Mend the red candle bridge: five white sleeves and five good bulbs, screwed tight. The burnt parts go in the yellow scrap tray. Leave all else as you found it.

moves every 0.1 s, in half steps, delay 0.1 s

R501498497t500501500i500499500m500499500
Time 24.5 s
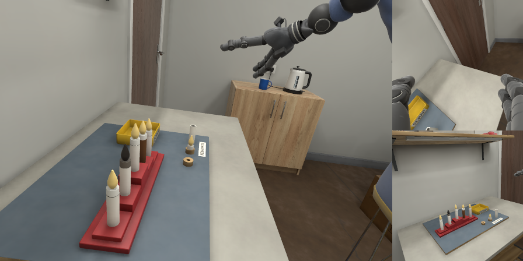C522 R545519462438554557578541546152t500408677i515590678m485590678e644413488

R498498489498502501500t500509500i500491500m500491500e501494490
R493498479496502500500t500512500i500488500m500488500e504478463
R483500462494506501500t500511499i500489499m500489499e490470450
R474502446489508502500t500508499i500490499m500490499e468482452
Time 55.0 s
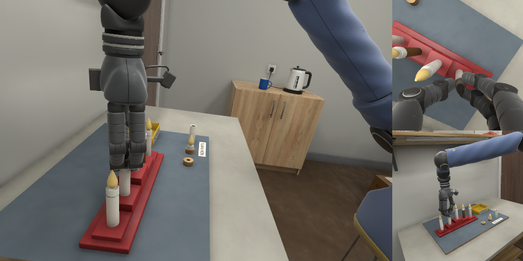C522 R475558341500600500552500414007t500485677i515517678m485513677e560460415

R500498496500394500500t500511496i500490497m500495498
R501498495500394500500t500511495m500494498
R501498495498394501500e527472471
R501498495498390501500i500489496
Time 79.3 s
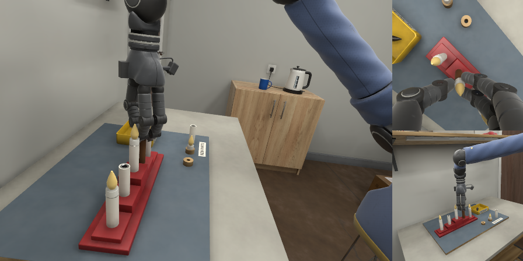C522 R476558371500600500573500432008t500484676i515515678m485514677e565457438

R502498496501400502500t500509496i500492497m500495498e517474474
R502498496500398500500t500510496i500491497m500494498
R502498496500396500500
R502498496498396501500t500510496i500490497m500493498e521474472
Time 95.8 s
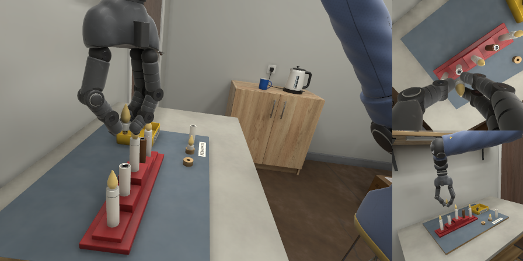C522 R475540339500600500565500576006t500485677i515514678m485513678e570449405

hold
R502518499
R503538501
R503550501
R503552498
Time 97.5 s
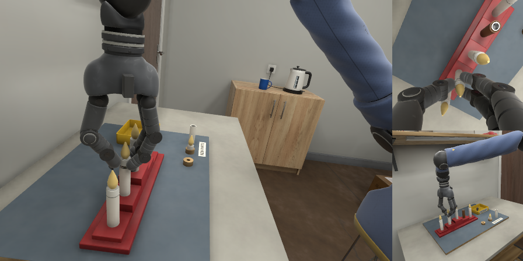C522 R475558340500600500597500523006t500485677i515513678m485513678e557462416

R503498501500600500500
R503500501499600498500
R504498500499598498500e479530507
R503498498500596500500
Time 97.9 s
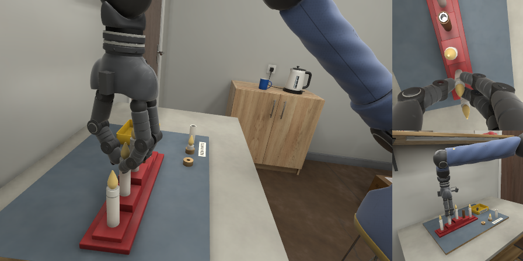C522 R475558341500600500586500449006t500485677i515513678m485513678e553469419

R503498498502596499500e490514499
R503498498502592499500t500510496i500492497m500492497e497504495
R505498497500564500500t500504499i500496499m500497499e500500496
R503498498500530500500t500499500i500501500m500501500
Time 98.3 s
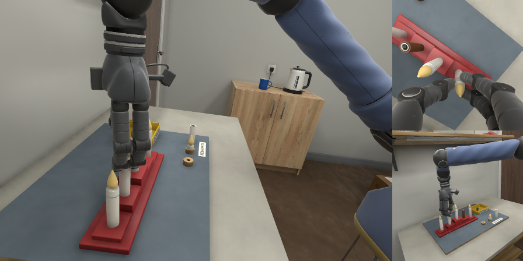C522 R475558341500600500534500406006t500484677i515513678m485513678e553469420

R501498497500478500500t500498500i500502500m500502500e506490490
R501498497500430500500t500497500i500503500m500503500
R500498496500406500500t500496500i500504500m500505500
R500498496500402500500t500495500i500506500m500507500e518478478
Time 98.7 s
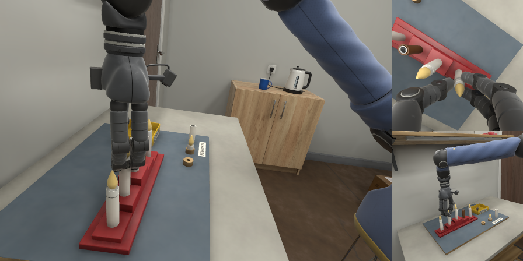C522 R475558341500600500558500419012t500481677i515516678m485516678e555466417

R501496497501402502500
R501494497499400503500t500498499i500503500m500503500
R501494495498398501500
R501496495500394500500e523472473
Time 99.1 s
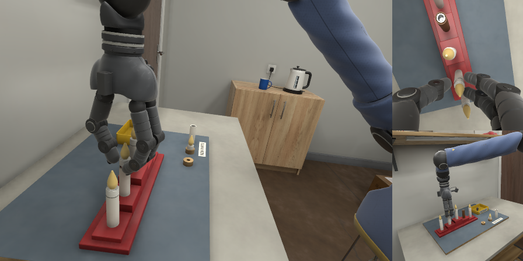C522 R475557340500600500598500482021t500477677i515521678m485521678e560459413

R501498495501392502500t500503500i500496500m500497500
R504498495499392503500t500504500i500494500m500495500
R505498497498394501500t500504500
R503496498500430500500t500505500i500494500m500495500
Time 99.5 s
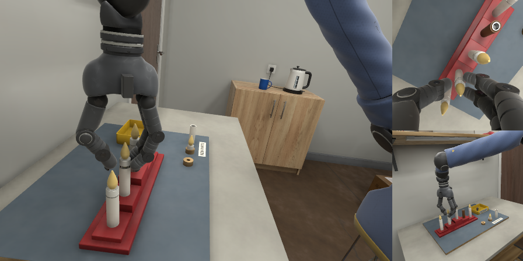C522 R475558339500600500586500551017t500479676i515518678m485519678e565454409

R502496496500474500500t500504500i500494499m500495500
Rt500504500i500499499m500495500
Rt500501500i500498499m500499500
R502500499500504500500t500504498i500495498m500497498
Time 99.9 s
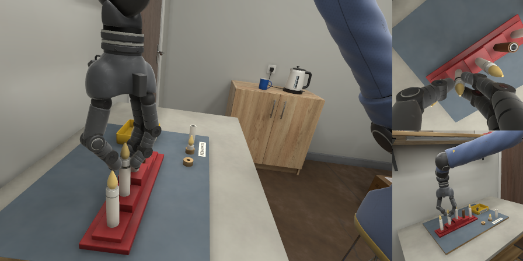C522 R475557339500600500566500576009t500483677i515515679m485515679e567451407

R502500499500538500500t500507497i500491497m500494497
R500498500500582500500t500508496e475526517
R500498500500602500500t500509497i500491497m500494498
R501496502501608502500t500510496i500491497m500493498
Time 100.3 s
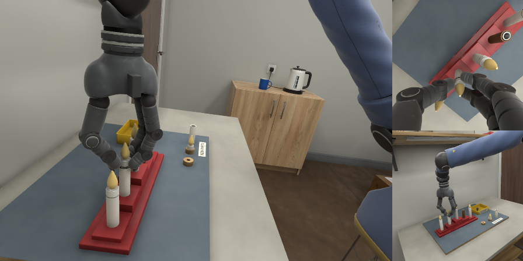C522 R475557340500600500590500544007t500484676i515514678m485514678e563455411

R503498501500606500500t500511496i500490497
R503498501502602499500m500493497
R503496501502600499500e475530505
R503498498500600500500i500491496m500493497
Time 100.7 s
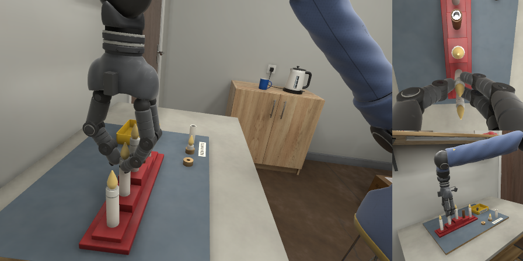C522 R475558340500600500594500466006t500484676i515513678m485513678e558462416

R504496500500600500500
R503496501499598498500e479528507
R504496500500590500500t500508497i500493497m500495498
R504496500502562499500t500502499i500497499m500498499e492512498
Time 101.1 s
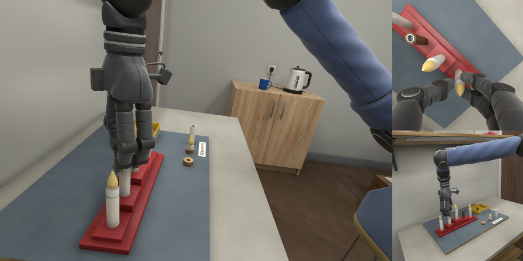C522 R475558341500600500545500411006t500485676i515514678m485513678e554468420

R503496498502522499500t500499500i500501500m500501500
R502496496500468500500t500498500i500502500m500502500e508490486
R501498497500422500500t500497500i500503500m500503500
R500498496500404500500t500496500i500504500m500504500
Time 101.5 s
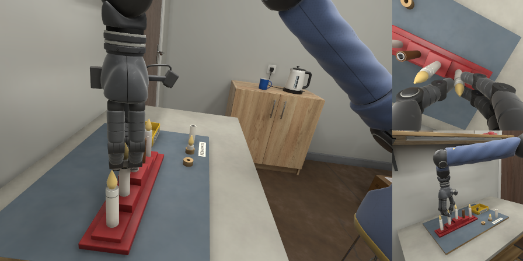C522 R475558341500600500546500411010t500482677i515516679m485515678e556465417

R500498496500400500500t500495500i500506500m500506500e516476479
R501498497500400500500t500497500
R501496495499400503500i500503499m500503500
R501498495499396503500e522476478
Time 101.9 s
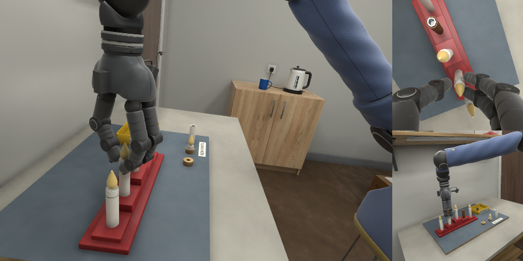C522 R475558340500600500595500467021t500478677i515521679m485521678e560459413

R501498497500394500500
R504498495500392500500t500505500i500496500m500496500
R503498494498390501500
R504498495498400501500t500505500m500496500e525474476
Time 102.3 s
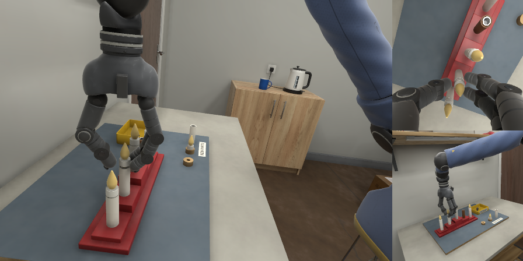C522 R475558339500600500588499547017t500480677i515520678m485520678e567452408

R503496498498440501500t500505500i500496500m500496500
Rt500505500i500496500m500496500
R502498499500498500500t500499500i500501500m500496500
Rt500499499i500501500m500496500
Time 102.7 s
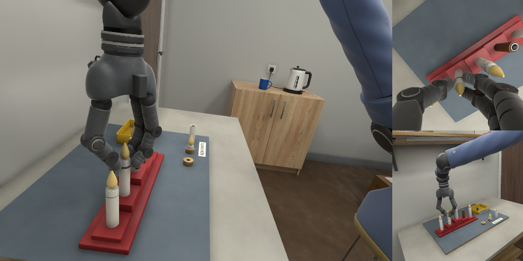C522 R475557339500600500565500576010t500484677i515517678m485515678e569450405

Rt500505498i500497499m500499499
R502498499501512502500t500509497i500494498m500497498
R500498500501552502500t500508498
R500496500500592500500t500508498m500496499
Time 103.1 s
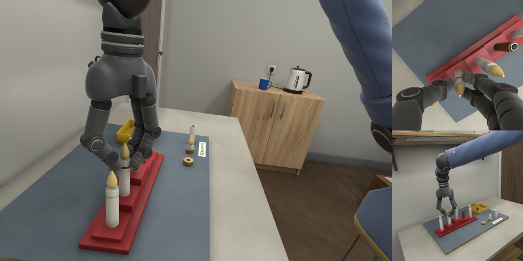C522 R475558339500600500571500570008t500484676i515516678m485514677e568451407

R501496502500606500500t500508497i500494498m500495498
R501498502500606500500t500510496i500492498m500494498
R503496501500606500500t500511495i500491497m500493497e469534518
R503496501502606499500t500512495i500490496m500492497
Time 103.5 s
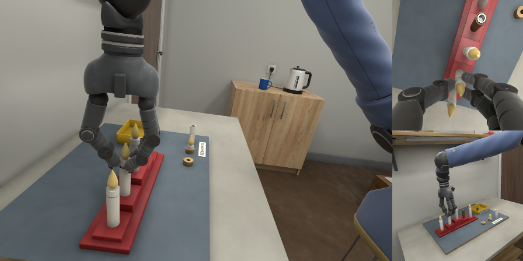C522 R474558340499600500600500498007t500485677i515516678m485514677e561458414

R504496500502604499500
R504496500500602500500
R504496500500600500500e476530511
R504496500499600498500
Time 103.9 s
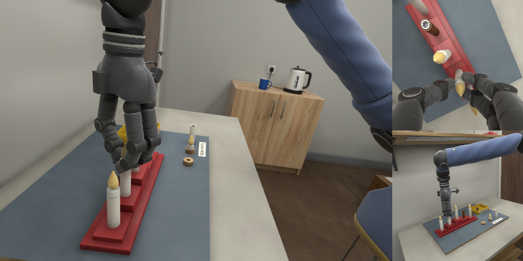C522 R475558341499600500569500427006t500486676i515516678m485513677e556465418

R504496500499580498500t500506498i500495499m500497499e485520502
R503496501502544499500t500499500i500499500m500499500
R503496498502496499500t500498500i500501500m500501500e505492485
R501496495500444500500t500497500i500502500m500502500e511482482
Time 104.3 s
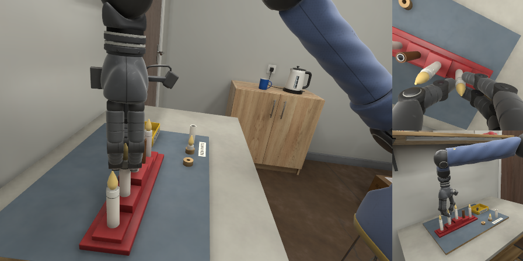C522 R475558341500600500529500404008t500484677i515517678m485513677e555466418

R500496496501410502500t500497500i500504500m500504500
R499498498501400502500t500494500i500505500m500506500
R501500497500398500500m500507500e519476477
R500498496500396500500t500497500i500501500
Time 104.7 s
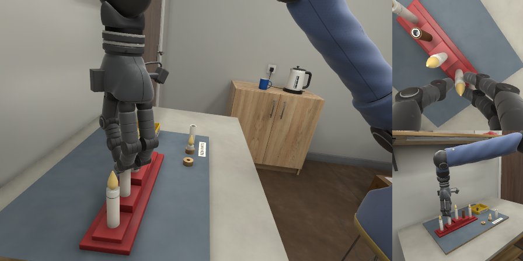C522 R475558341500600500582500442018t500479677i515521678m485518677e560460414

R501496495498398501500m500502501
R501496495498396501500
R504498495500392500500t500503500i500497500e527472471
R503498494501390502500t500506500i500494500m500495500
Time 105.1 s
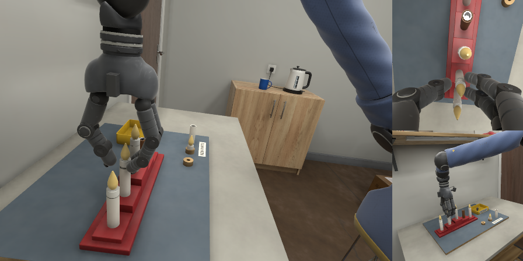C522 R474558340500600500598500518021t500478677i515522678m485522678e565453408

R504498495499390503500m500494500
R505498497498424501500t500506500i500494500m500494500
R502496499498468501500t500506500i500494500m500494500
Rt500502499i500498499m500499499
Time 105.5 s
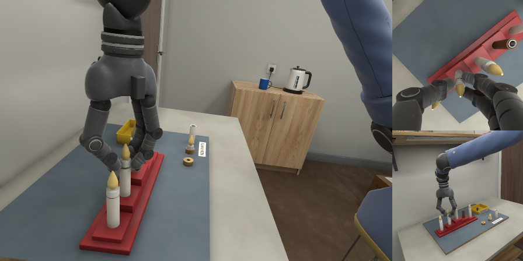C522 R475558339500600500566500575010t500483677i515516679m485516679e570449405

R502498499t500505497i500496498m500496498
R502498499500504500500t500509495i500493496m500492496
R502498499500534500500t500512494i500491496m500490496
R501496502500578500500t500512495i500492497
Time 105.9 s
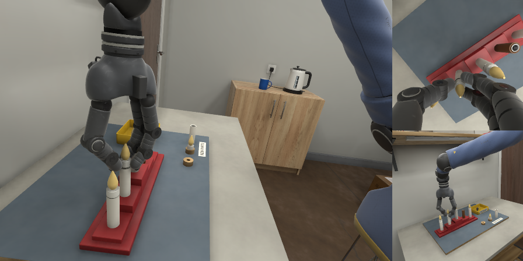C522 R475558339500600500568500573007t500485676i515514678m485516678e569450406

R501496502500604500500e469532518
R501496502502610499500t500511496
R503494501502608499500
R503494501500608500500
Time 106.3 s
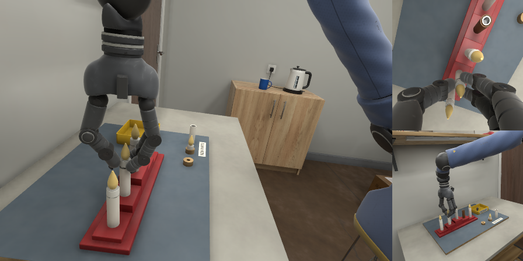C522 R474558340500600500599500515006t500485676i515513677m485516678e565454410

R505496501500604500500e471532517
R505496501502602499500
R506494499502600499500
R506496499500600500500
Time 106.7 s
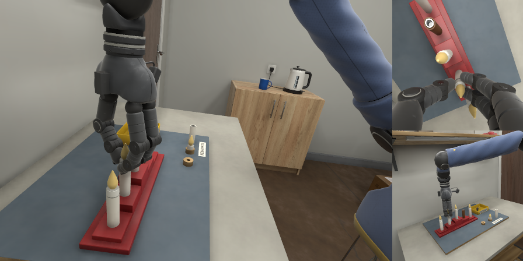C522 R475558341500600500573500432006t500485676i515513678m485516678e557463417

R504494500499590498500t500507497i500495498m500494498e482524508
R504494500499556498500t500502500i500499500m500498500
R503494498500512500500t500499500i500501500m500501500e502496487
R501496497500458500500t500498500i500502500m500502500
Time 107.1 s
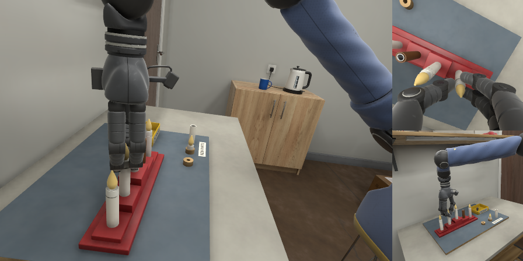C522 R475558341500600500529500404008t500485677i515514678m485516678e556465419

R500496496500418500500t500496499i500503499m500503499
R497498495501400502500t500495499i500505499m500505499e517476474
R499498494501396502500t500495500i500505500
R501498495500396500500m500502500
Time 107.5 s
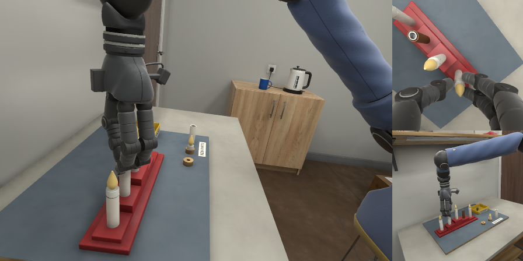C522 R475558341500600500579500438017t500480676i515518677m485520678e560459413

R501498495500394500500e523474473
R501500495498392501500
R503498494498392501500
R502498496499392503500t500505500i500496500m500496500e529472470
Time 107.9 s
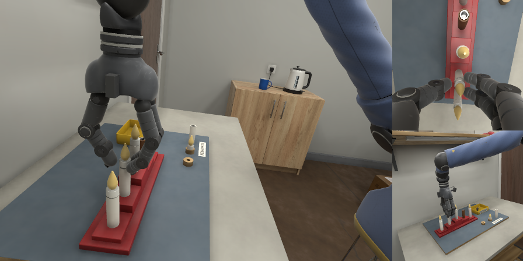C522 R475558340501600500599499515021t500478677i515520678m485521678e566453408

R504496495499388503500
R507496496500412500500t500505500i500496500m500496500
R503496498500458500500t500505500i500496500m500496500
Rt500505500i500500501m500496500
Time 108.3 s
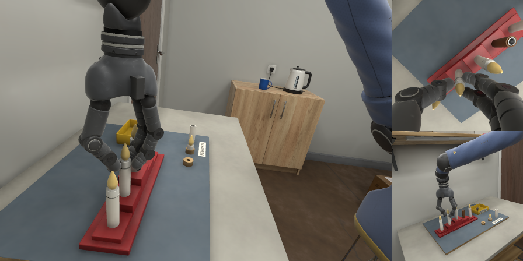C522 R475558339500600501566499575012t500482677i515517678m485518678e572447402

Rt500500499i500501500m500496501
Rt500502499i500499499m500501500
R502500499500526500500t500506498i500495498m500498499
R500498500500570500500t500511496i500492497m500495497
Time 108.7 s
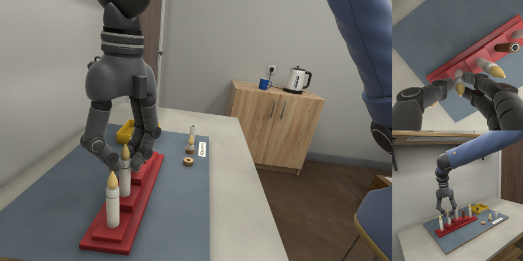C522 R475558339500600500567500574010t500483677i515517678m485516678e571448404

R499498503500602500500t500512495i500491497m500493497
R501498502500612500500t500512495i500491497m500493497
R501496502502610499500i500491497
R503496501502606499500e469532513
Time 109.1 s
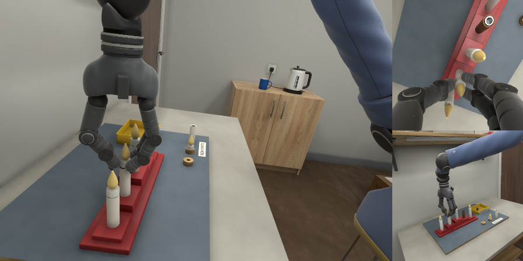C522 R474558340500600499598500518007t500486676i515516678m485514677e566453410

R503496501502604499500
R504496500500602500500
R503496501500602500500e474534515
R503496501502600499500
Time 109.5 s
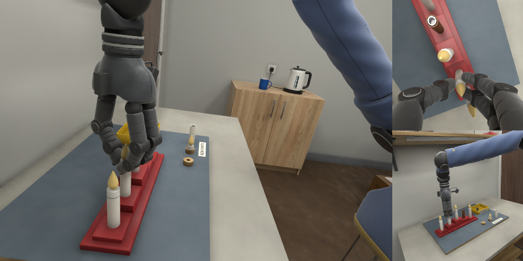C522 R475558341500600499575500434006t500486676i515516678m485514677e559461416

R504496500502594499500t500508497i500493498m500495499
R503496498500564500500t500503499i500497499m500498499e488514503
Rt500499500i500501500m500501500
R502496496500468500500t500498500i500502500m500502500e509488483
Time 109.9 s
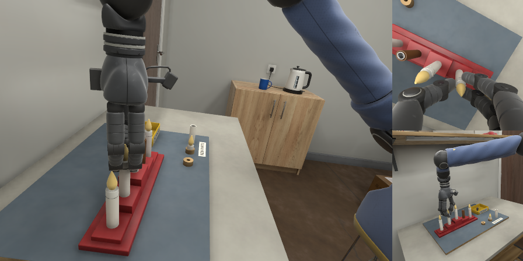C522 R475558341500600500528500404008t500485677i515517678m485515677e556464417

R501496497500422500500t500497500i500503500m500503500
R501496497500404500500t500496500i500504500m500505500
R500498496500398500500e520474475
R500500496501394502500i500501500m500503500
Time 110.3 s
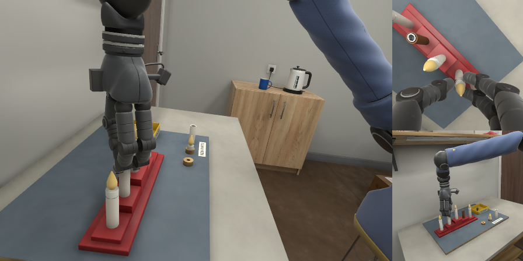C522 R475558341500600500576500435015t500481677i515520678m485518677e561458413

R501496495499394503500t500498500m500501500
R503498494498394501500t500498500
R501498495500390500500t500498500m500500501e528474468
R502498496500386500500t500505500i500495500m500497501
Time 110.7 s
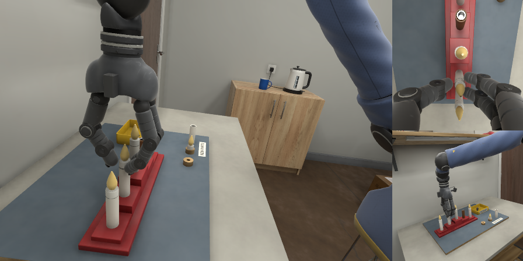C522 R474558340500600500600500500018t500479677i515521678m485520677e565453409

R506496494498388501500t500505500
R505496497498410501500t500505500i500495500m500495500
R503498498499454503500t500505500i500495500m500495500
Rt500501500i500495500m500495500
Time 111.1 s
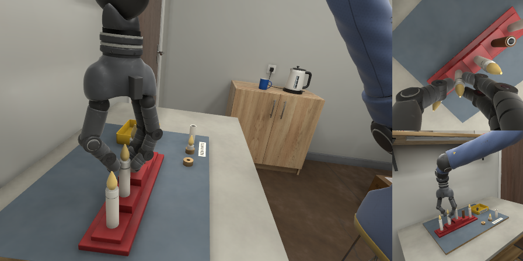C522 R475558339500600500569500572011t500483677i515516678m485517678e572447402

R502498499500500500500t500502500i500499500m500499500
Rt500506497i500497498m500496498
Rt500511495i500495497m500494497
R502498499500522500500t500510496m500493497
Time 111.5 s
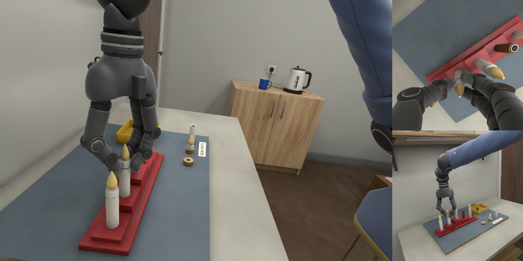C522 R475558339500600500565500576009t500483677i515514678m485516679e573447402

R501498502500566500500i500495498
R502496503500598500500i500495498m500492497e470528524
R502496503500610500500t500510496i500494498
R504496502502610499500t500512496i500493498m500491497
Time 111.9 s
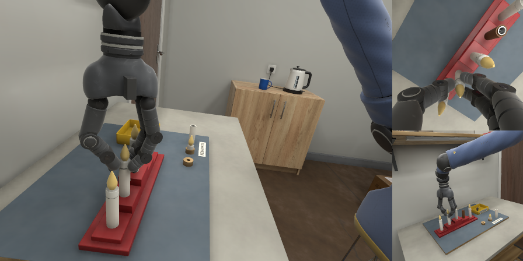C522 R474558340500600500595500531007t500485677i515513677m485515678e567451408

R503496501502608499500t500512495
R504496500502606499500m500490496e469532518
R504496500500604500500i500492497
R504496500500604500500
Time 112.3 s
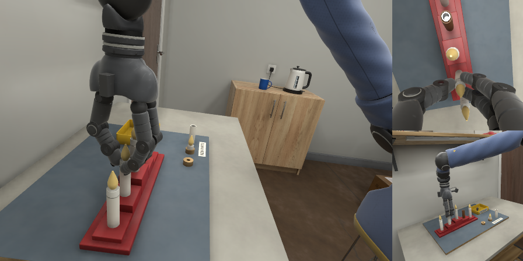C522 R475558341500600500592500460006t500485677i515513678m485515678e562457413

R504496500502604499500e474534510
R506496499502594499500t500508497i500494498m500492498
R505496497500562500500t500503499i500498499m500497499e488516500
Rt500499500i500501500m500501500
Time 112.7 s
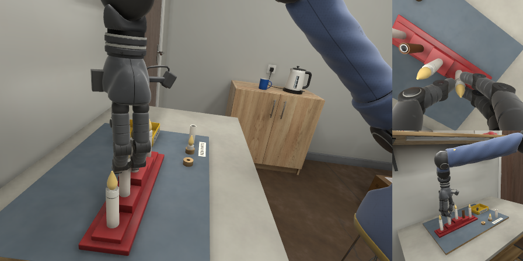C522 R475558341500600500533500405006t500485677i515513678m485515678e557463418

R501496497500466500500t500498500i500502500m500502500e508488482
R498496497500420500500t500497500i500503500m500503500
R500498496500400500500t500496500i500504500m500504500
R500500496500396500500t500494500i500505500m500505500e522474469
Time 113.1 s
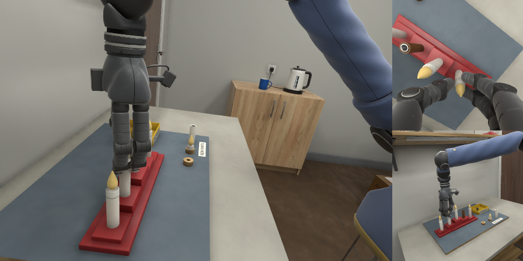C522 R475558341500600500562500422012t500482677i515517678m485518679e561459414

R499498494501394502500t500496500m500502500
R500496493501394502500
R501498495498392501500
R502498496498388501500e528474472
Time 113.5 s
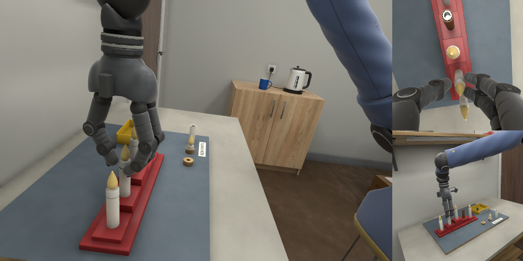C522 R475558340500600500600500491021t500478677i515521678m485521679e567452407

R504498495498388501500t500506500i500494500m500494500
R505496493498388501500
R502498496500412500500t500506500i500494500m500494500
R503498498501458502500t500506499i500499499m500494499
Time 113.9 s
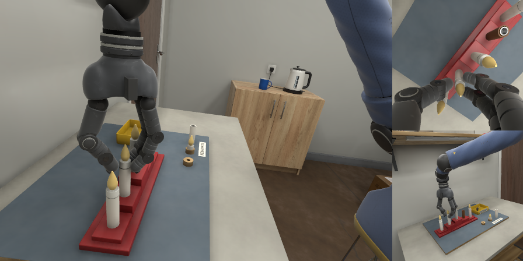C522 R475558339500600500573500568012t500483677i515517679m485517679e574446400

Rt500502499i500498499m500498499
R502498499498500501500t500505498i500495498m500496498
Rt500509496i500491497m500493497
R502496499500526500500t500510496i500491497m500492497
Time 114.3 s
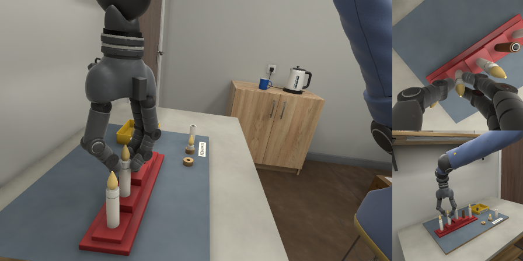C522 R475558339500600500565500576009t500484677i515517678m485515678e574446401

R500496500500570500500
R500496500500600500500t500511495m500492497
R501496502502610499500i500492497m500491497e465530520
R501496502502610499500t500511495
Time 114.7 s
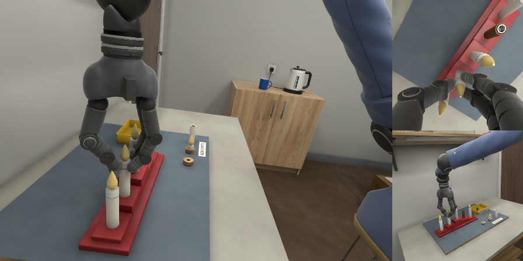C522 R475558339500600500596500529007t500485676i515515678m485514678e568451407

R501496502502612499500
R504496502500608500500
R504494502500606500500e472532519
R503494501502604499500
